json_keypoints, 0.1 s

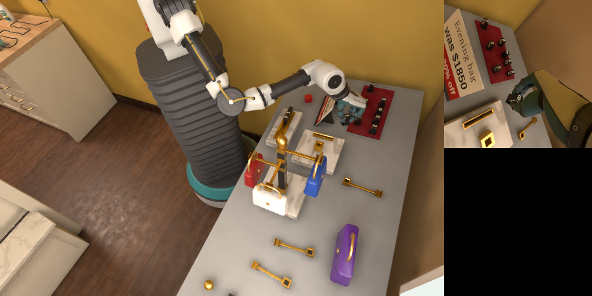R 450 -527 143, -11 -15 -98, 99 -14 -9, 11, tips 15 32 124, 24 59 126, 7 58 125, -10 42 56, -22 42 51. Base. Camera -51 -1053 930, 4 61 -79, 93 -31 -19
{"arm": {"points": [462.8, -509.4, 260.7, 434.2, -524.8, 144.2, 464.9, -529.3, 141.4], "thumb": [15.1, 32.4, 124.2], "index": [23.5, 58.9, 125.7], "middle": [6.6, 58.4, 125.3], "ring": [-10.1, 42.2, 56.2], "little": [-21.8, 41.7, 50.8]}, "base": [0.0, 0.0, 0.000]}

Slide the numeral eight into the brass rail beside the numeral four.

{"arm": {"points": [463.8, -509.8, 260.1, 440.4, -526.1, 143.1, 460.1, -528.9, 141.3], "thumb": [16.3, 46.7, 120.1], "index": [22.5, 51.8, 123.3], "middle": [6.1, 51.4, 122.3], "ring": [-10.3, 41.6, 56.4], "little": [-21.4, 41.7, 50.7]}, "base": [-8.5, 24.9, -0.075]}
